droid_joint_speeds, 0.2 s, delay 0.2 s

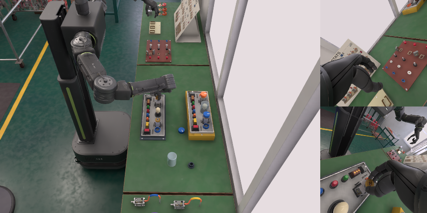R joints 86 67 -97 94 126 -77 -91, 439 -288 77, 0 0 -100, -35 94 0, 17, tips 13 21 105, 21 51 106, 6 51 106, -8 36 47, -18 35 43. L joints 127 102 -112 131 83 -70 17, 393 359 191, 0 0 -100, -97 26 0, 36, tips 13 -15 105, 20 -64 106, 6 -64 105, -9 -34 55, -18 -33 50. Torso joints 722. Base. Camera 448 -1297 1090, 0 68 -74, 100 0 1

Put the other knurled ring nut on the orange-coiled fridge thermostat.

[-0.03, -0.01, 0.00, -0.01, -0.01, 0.02, -0.02, 0.97, 0.000, 0.000, 0.000, 0.000, 0.000, 0.000, 0.000, 0.000, 0.000, 0.000, 0.000, 0.000, 0.000, 0.000, 0.000, 0.00, 0.00, 0.00, 0.00, 0.00, 0.00, 0.00, 0.55, 0.000, 0.000, 0.000, 0.000, 0.000, 0.000, 0.000, 0.000, 0.000, 0.000, 0.000, 0.000, 0.000, 0.000, 0.000, 0.000, 0.000, 0.000, 0.00]
